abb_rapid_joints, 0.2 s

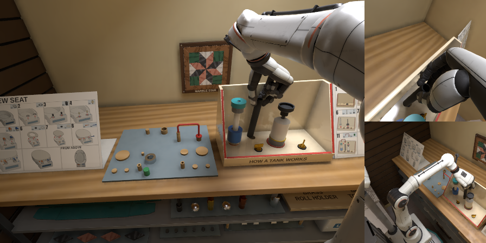R joints -5 -1 95 -60 85 62, 602 -68 207, 14 6 -99, 31 -95 -1, 13, tips 21 49 176, 34 80 177, 8 85 176, -14 61 79, -31 60 72. Torso joints 357. Base. Camera -14 215 531, 84 1 -54, -2 -100 -5
MoveAbsJ [-4.7,-1.0,95.1,-59.8,85.2,62.3], vmax, fine, tool0;
g_MoveTo 12.5;
Set_thumb [20.8,48.7,175.6];
Set_index [34.5,80.2,176.5];
Set_middle [8.1,84.9,176.4];
Set_ring [-14.2,61.4,78.8];
Set_little [-31.3,59.6,71.7];
Set_torso [357.0];
Set_base [0.0,0.0,0.0];

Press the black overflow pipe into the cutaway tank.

MoveAbsJ [-4.6,-0.9,95.4,-59.7,84.9,62.2], vmax, fine, tool0;
g_MoveTo 0.0;
Set_thumb [26.3,86.6,158.7];
Set_index [30.2,63.1,169.0];
Set_middle [7.4,64.0,165.6];
Set_ring [-14.4,61.6,78.5];
Set_little [-31.4,60.3,71.9];
Set_base [0.1,0.1,0.0];
